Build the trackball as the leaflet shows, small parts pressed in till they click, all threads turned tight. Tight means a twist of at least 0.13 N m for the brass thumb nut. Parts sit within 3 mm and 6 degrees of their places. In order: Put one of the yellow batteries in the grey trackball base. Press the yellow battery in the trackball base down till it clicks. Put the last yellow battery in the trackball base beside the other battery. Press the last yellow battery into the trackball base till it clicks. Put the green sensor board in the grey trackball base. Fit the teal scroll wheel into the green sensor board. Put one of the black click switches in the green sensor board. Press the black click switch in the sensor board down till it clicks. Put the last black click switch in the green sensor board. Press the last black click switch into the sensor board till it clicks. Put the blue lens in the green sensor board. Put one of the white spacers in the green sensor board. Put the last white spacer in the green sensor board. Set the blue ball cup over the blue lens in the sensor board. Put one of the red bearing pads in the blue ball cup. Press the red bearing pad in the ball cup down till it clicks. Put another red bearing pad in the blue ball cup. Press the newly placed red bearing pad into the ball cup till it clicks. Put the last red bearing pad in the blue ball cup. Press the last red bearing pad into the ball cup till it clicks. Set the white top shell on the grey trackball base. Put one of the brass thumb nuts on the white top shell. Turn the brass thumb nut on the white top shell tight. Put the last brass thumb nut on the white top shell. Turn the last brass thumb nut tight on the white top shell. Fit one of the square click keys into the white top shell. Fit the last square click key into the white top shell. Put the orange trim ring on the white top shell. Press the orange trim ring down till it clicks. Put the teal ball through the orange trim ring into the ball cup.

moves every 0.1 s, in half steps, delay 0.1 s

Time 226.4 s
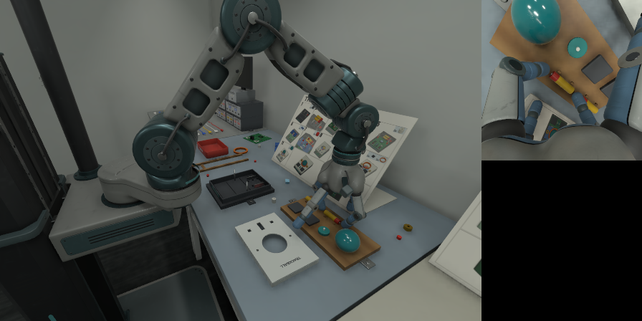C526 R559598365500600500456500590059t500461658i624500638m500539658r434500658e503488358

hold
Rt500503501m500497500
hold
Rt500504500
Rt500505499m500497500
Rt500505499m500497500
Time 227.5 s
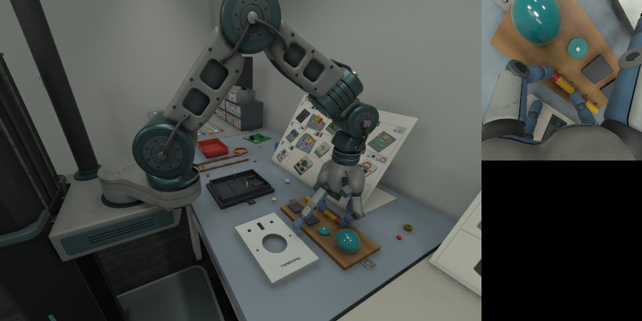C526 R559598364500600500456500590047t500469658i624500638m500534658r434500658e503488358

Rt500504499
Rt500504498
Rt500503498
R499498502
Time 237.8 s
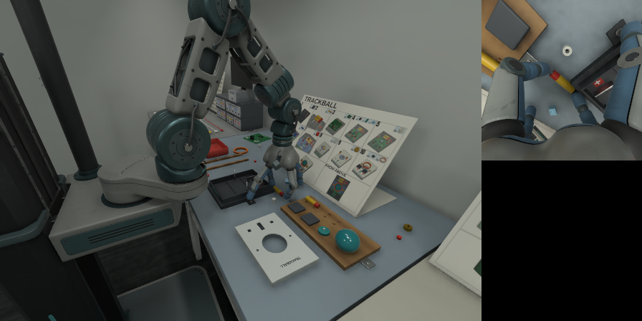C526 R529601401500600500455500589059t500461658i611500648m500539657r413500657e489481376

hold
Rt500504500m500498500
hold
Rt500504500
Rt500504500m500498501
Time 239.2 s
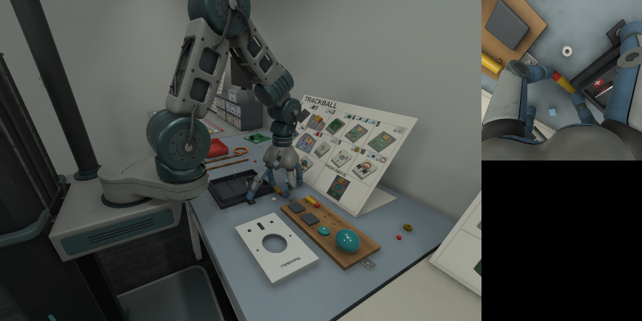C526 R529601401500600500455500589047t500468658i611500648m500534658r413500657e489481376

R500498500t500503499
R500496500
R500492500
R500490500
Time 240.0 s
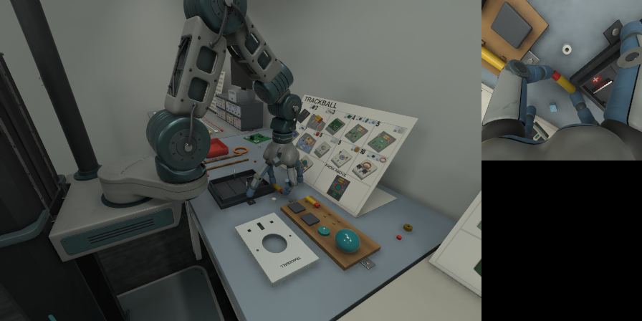C526 R529598401500600500455500589046t500468657i611500648m500534658r413500657e487480375

hold
R494484503
R483470511
R458468528
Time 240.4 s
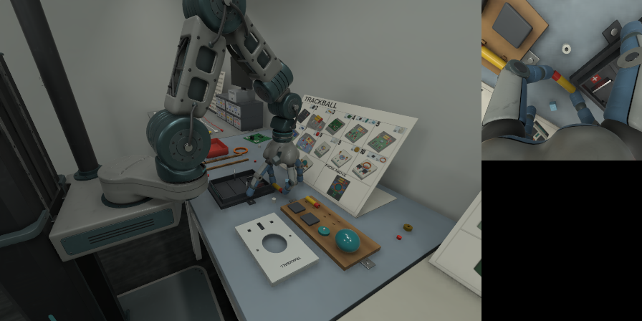C526 R529597401500600500455500589046t500468657i611500648m500534658r413500657e486479374

R436474541499500502500
R425478548
R426484547
R446502533
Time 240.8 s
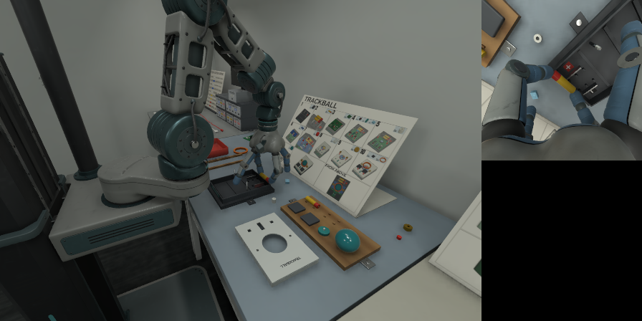C526 R517591409500600499455501589046t500468657i611500648m500534658r413500657e477476374

R470518518
R487516507
hold
hold
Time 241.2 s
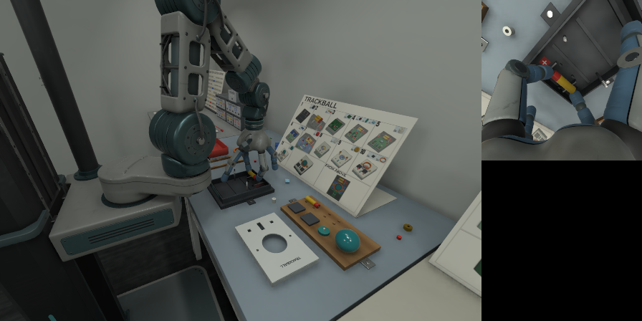C526 R509592413500600499455501589046t500469657i611500648m500534658r413500657e475475376

hold
R500500500500502500500t500501500i513500490r473500489
R500500500t500504499i510500493m500491497r466500483
Rt500507498i500500501m500488496r479500490
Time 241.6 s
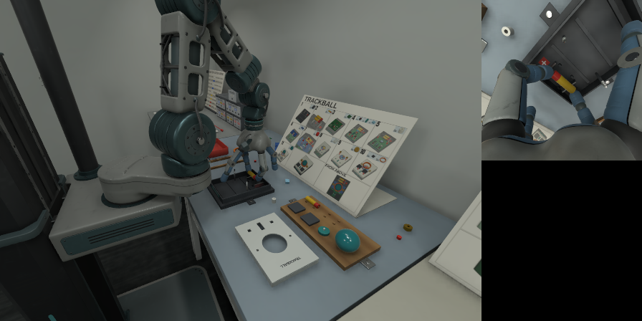C526 R508592413500600499455500589046t500468658i613500646m500533658r407500656e475475376

Ri494500505r501500500
Rt500507497i493500505r507500505
Ri493500505r507500505
Ri493500505r507500504
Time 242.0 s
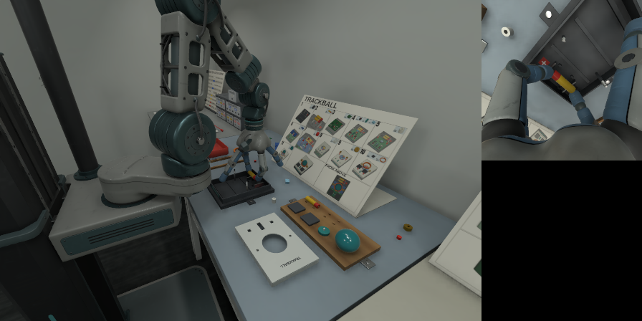C526 R508592413500600499455501589045t500469657i614500646m500532658r390500649e475475376

Ri493500505r507500504
Ri493500504r507500504
Ri496500502r506500503
hold
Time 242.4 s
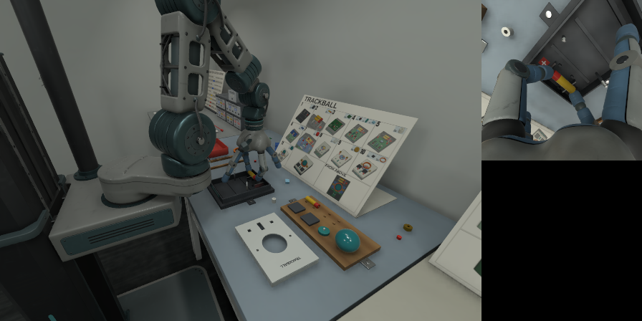C526 R508592413500600499455501589045t500469657i606500652m500532658r398500654e475475376

Ri496500502r503500501
hold
Ri496500502
R500502500
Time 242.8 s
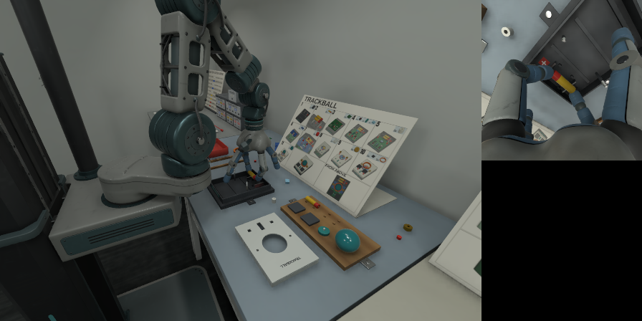C526 R508592413500600499455501589045t500469657i601500654m500532658r402500656e475475376

R500510500i497500501
R500518500502498501500e513506500
R500522500e515508501
R499520497e513508505
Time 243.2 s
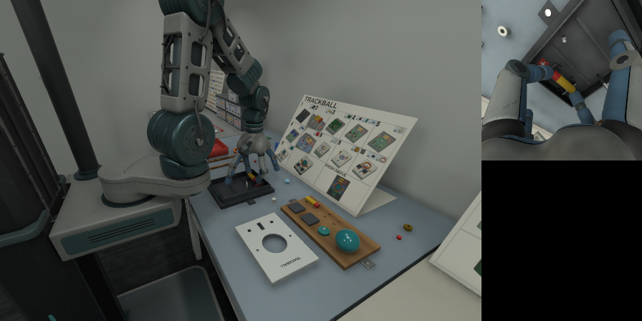C526 R508595413499600500455500589045t500469657i598500656m500532658r403500656e477476377

R500512500
R500504500
hold
hold
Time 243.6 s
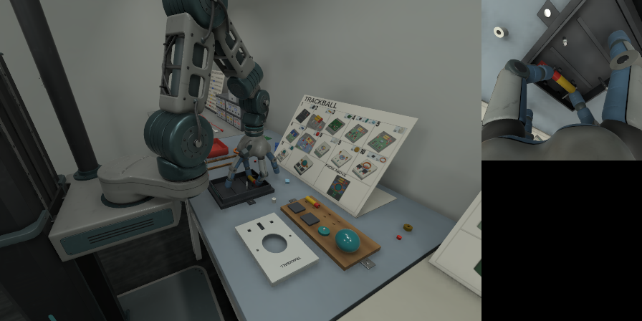C526 R508597413500600500455500589045t500469657i598500656m500532658r403500656e478477377

Rt500503499m500494498
Rt500501500m500501500
Rt500498500m500502500
Rt500496500m500504500
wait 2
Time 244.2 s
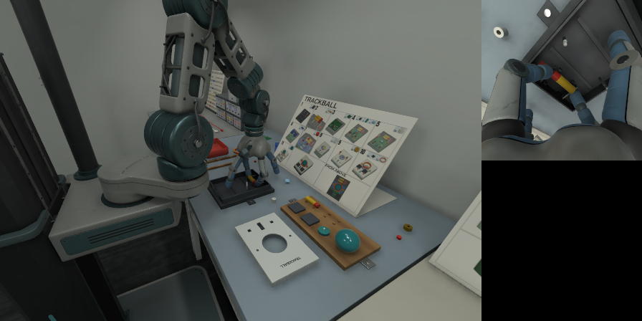C526 R508597413500600500455500589049t500467657i598500656m500535658r403500656e478477377

Rt500499500
hold
R500492500
R500476500
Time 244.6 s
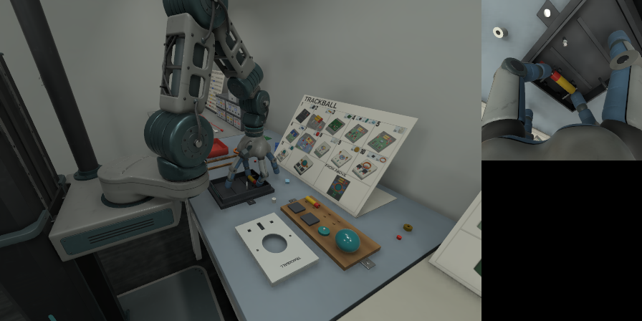C526 R508597413499600500455500589054t500465657i598500656m500537658r403500656e478477378

R500474500i511500494r489500494
R502486501i518500490r485500492
Ri518500489r481500488
Rt500499501i515500489r484500489
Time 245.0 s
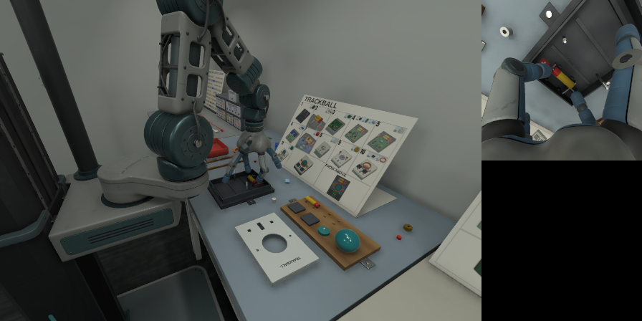C526 R509593413500600500455500589054t500465657i610500649m500537658r392500650e476476375

Rr488500491
Rt500511500i507500493m500487499r492500493
Rt500512500
Rt500512500m500487500r498500498
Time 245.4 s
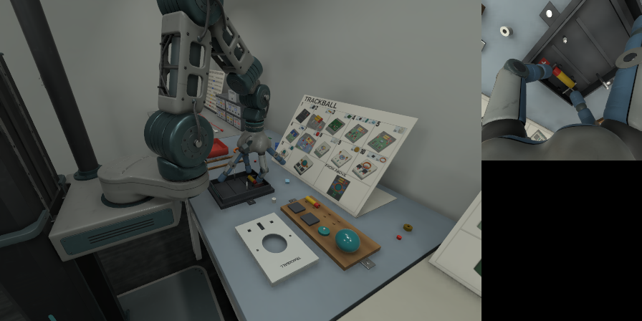C526 R509593413499600500455500589043t500470658i622500640m500531658r377500639e476476375

Rt500508497i500500499m500488495r501500500
Rt500503500i501500499m500497500r500500499
Rt500508497i498500502m500488495r502500502
Rt500498501i501500500m500503502r499500499
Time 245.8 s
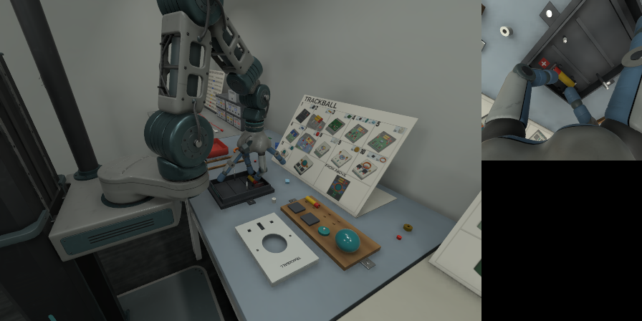C526 R509593413499600500455500589022t500479657i624500638m500520656r377500638e476476375

Rt500506497i497500503m500492496r501500501
Rt500496502i501500499m500506503r499500499
hold
hold
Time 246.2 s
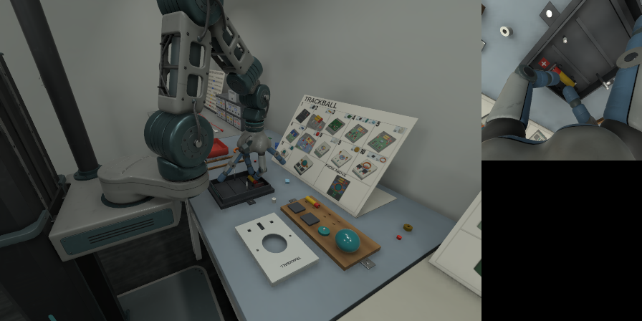C526 R509593413499600500455500589018t500481656i623500639m500518655r377500639e476476375

hold
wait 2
R498504499
R495514497
R495518497
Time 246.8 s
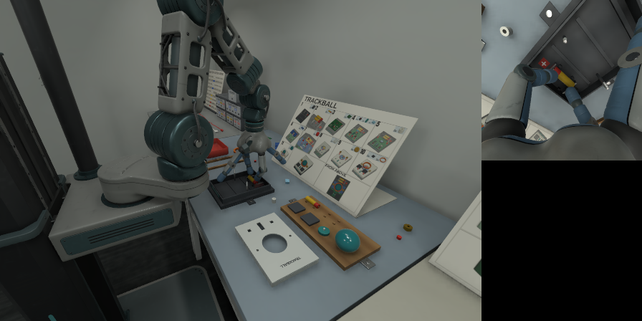C526 R508594413499600500455500589025t500478658i624500638m500522658r376500638e476476375

R497520496
R499522497
R498524499
R498528499
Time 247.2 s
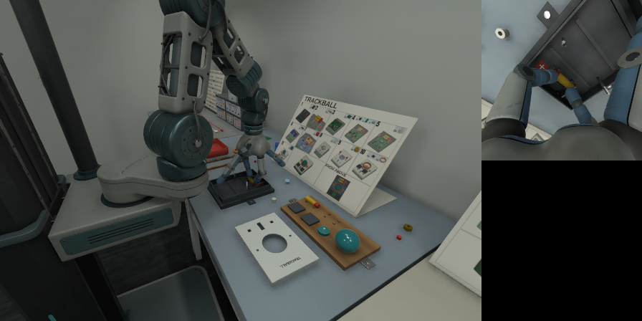C526 R508596413500600501455500589025t500478657i624500638m500522657r376500638e477476376

Rt500501500m500497499
Rt500505498i498500502m500492497r504500503
Rt500510496i495500505m500484493r506500505
Rt500515493i493500506m500476488r507500506
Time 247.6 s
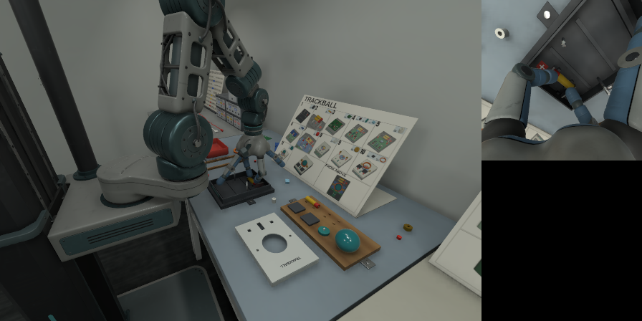C526 R508596413500600500455500589024t500479656i623500639m500522656r378500640e477477377

R497516501i493500506m500479489r507500505
R493494510t500492505i504500496m500514507r495500496
R494472506t500484508r494500495
R500460500t500488506
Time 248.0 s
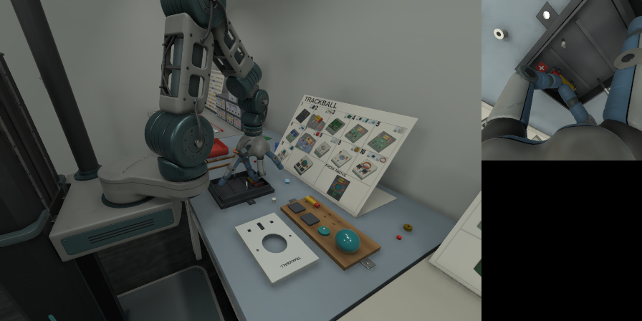C526 R508596413500600500454500589009t500483655i620500642m500511652r381500642e477477377

R501470498t500497501m500508503r497500497
R501488498
hold
hold
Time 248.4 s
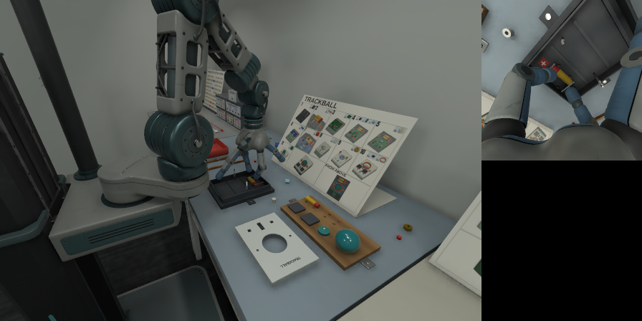C526 R508591413500600500455500589028t500476658i624500638m500523658r377500638e474475373

R500498500
hold
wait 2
Rt500485500m500508499r513500510
Rr517500512
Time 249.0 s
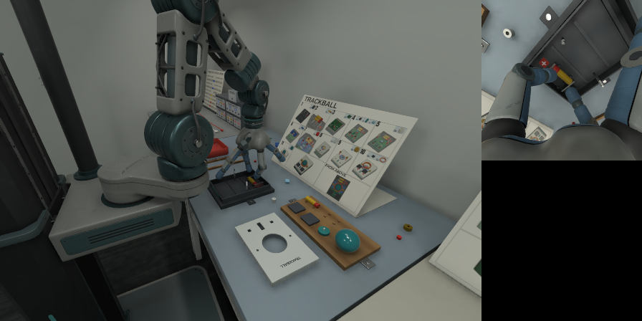C526 R508591413499600500455500589028t500476657i624500638m500523658r376500638e474475373

Rm500509500r517500512
Rm500510501r518500510
Rr517500508
Rm500506500r513500506
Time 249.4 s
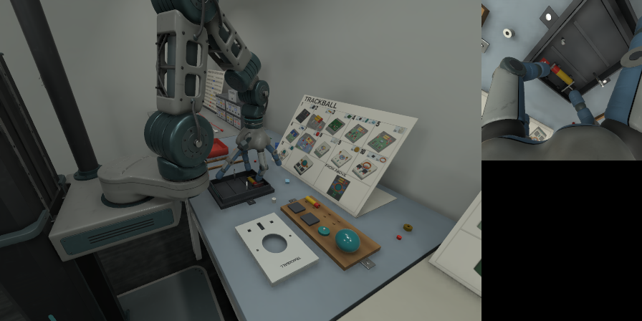C526 R508591413499600500455500589053t500462657i624500638m500533657r395500651e474475373

Rr511500504
Rr509500502
hold
Rr507500501
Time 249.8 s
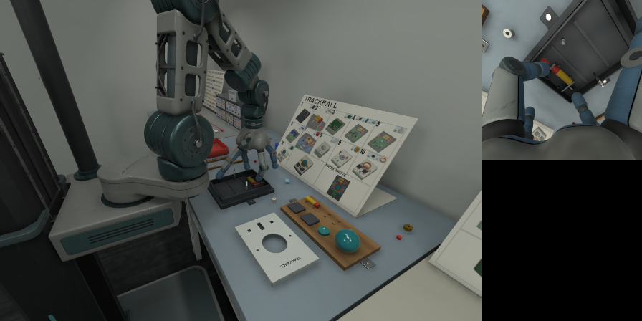C526 R508591413499600500455500589059t500461657i624500638m500539657r411500658e474475373

Rr507500501
Rr507500501
R501498498r507500500
R505486496r506500500
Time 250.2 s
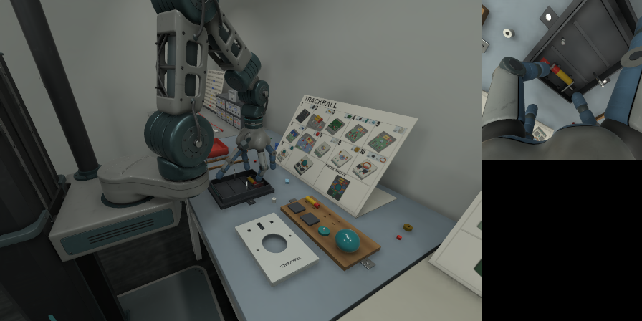C526 R508591413499600500455500589059t500461657i624500638m500539657r419500659e474475373

R515478490r506500500
R536484474501502498500r507500500
R557494456r507500499
R570500444r506500499
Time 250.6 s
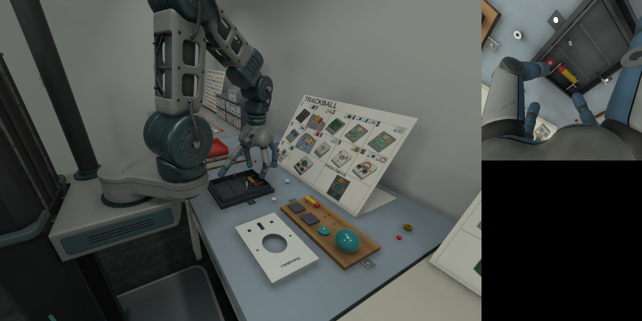C526 R511587410500600500455500589059t500461657i624500638m500539657r426500659e474475370

R576504441498500499500r505500499
R576504441
R576504441
R577504439
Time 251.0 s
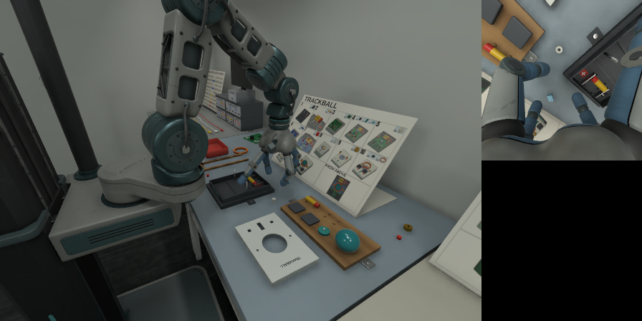C526 R527588398500600500455500589059t500461657i624500638m500539657r433500658e480477368

R576504441
R573504443499502497500
R566508449
R545518467
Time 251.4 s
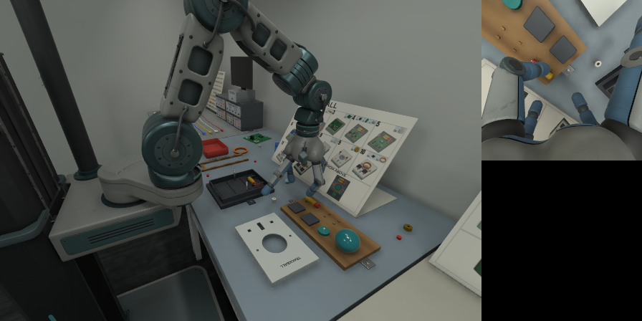C526 R544589385500600500455500589059t500461657i624500638m500539657r434500658e489480365

R522524484
R507516495
hold
R500500500
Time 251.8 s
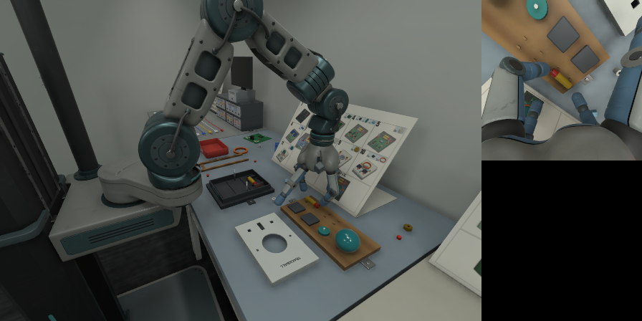C526 R550593381500600500456500590059t500461657i624500638m500539657r434500658e495483364

hold
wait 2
R499500502
hold
hold
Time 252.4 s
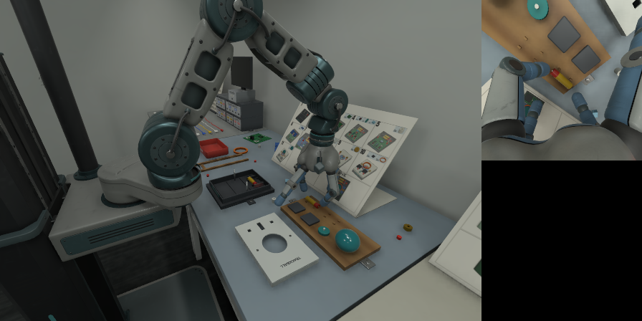C526 R550593381501600500456501590059t500461657i624500638m500539657r434500658e495483364

hold
R503510504
R503522506501500503500
R503526504
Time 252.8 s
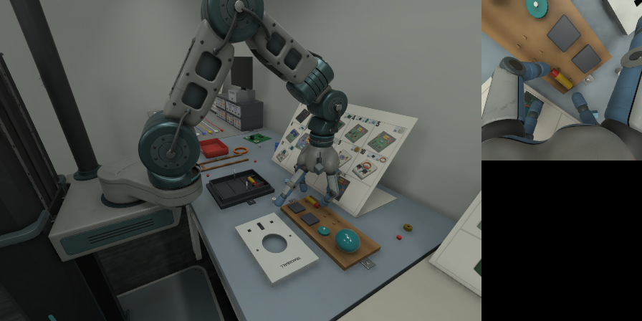C526 R550594381501600500456500590059t500461657i624500638m500539657r434500658e495484365

R502522501
R500512500
R500504500
hold
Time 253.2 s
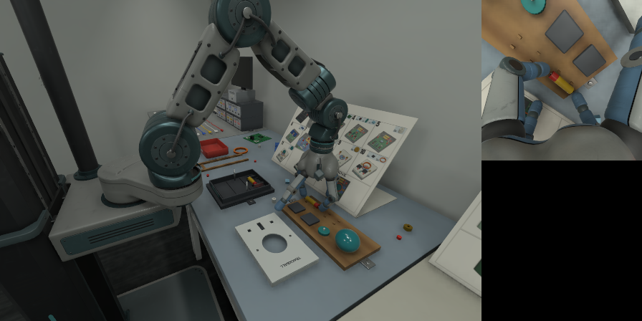C526 R551598382500600500456500590059t500461657i624500638m500539657r434500658e498486366

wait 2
Rt500503501m500498501
hold
Rt500504500
Rt500505499m500497500
Rt500505499m500497500
